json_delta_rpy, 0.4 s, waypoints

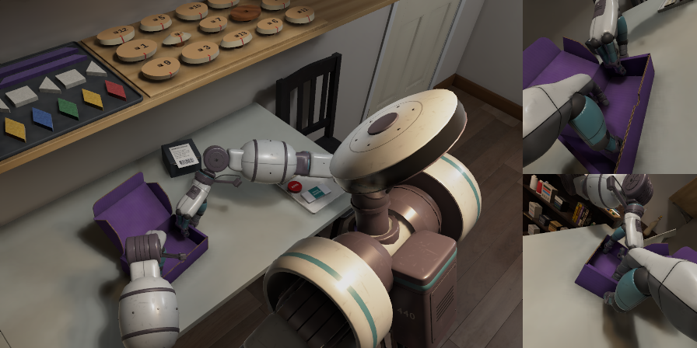R 644 9 837, -1 18 -98, -10 98 18, 0, tips 22 47 151, 25 71 153, 9 56 77. L 619 154 822, 1 0 -100, -76 65 -1, 56, tips 22 -4 153, 22 -107 154, 9 -54 93. Base. Camera -151 662 2087, 45 -56 -69, -74 -67 7

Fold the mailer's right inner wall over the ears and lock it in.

{"right": {"position": {"x": 1.3, "y": 1.1, "z": -30.2}, "rotation": {"roll": -0.6, "pitch": 0.7, "yaw": 0.1}, "thumb": {"thumb_x": 1.0, "thumb_y": 8.9, "thumb_z": -2.5}, "index": {"index_x": 0.9, "index_y": -10.3, "index_z": -3.2}, "middle": {"middle_x": -0.1, "middle_y": -0.9, "middle_z": 2.1}}, "left": {"position": {"x": 1.4, "y": 1.0, "z": -18.5}, "rotation": {"roll": -0.4, "pitch": -0.2, "yaw": -0.2}, "grip": 0.33, "thumb": {"thumb_x": 0.4, "thumb_y": -17.0, "thumb_z": 0.9}, "index": {"index_x": 1.0, "index_y": 11.0, "index_z": 1.0}, "middle": {"middle_x": 0.0, "middle_y": 0.0, "middle_z": 0.1}}, "base": {"forward": 0.1, "left": 0.0, "turn_left": 0.0}}
